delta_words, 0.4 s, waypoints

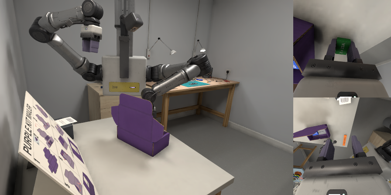R -264 27 837, -8 99 -11, -77 0 63, 50. L 20 424 868, 1 100 0, 48 -1 88, 33. Base. Camera 437, 1 29 96, 100 -4 0

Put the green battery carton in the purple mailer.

R right 0 L up 21 tipaway 0 close 3 B500500500
